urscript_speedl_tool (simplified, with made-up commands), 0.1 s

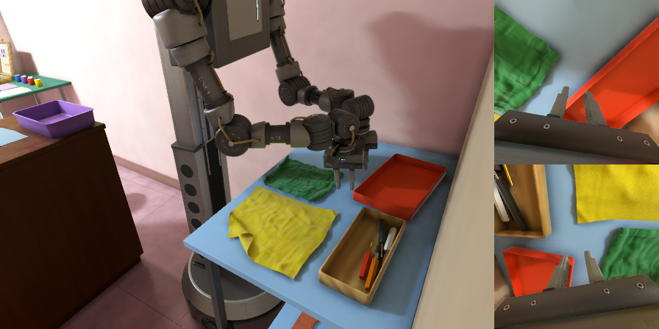R 272 547 805, 13 99 -2, -91 13 39, 30. L 349 545 913, 12 99 -2, 97 -13 -21, 30. Base. Camera 623, -3 49 87, 100 7 0

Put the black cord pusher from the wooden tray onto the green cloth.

right: speedl(in_tool([0.040, -0.204, 0.022, 0.13, 0.01, -0.51]), a=5)
right: rq_move(186)
left: speedl(in_tool([-0.095, 0.088, 0.008, -0.15, 0.06, -0.58]), a=5)
left: rq_move(186)
set_base([0.000, 0.000, 0.00])
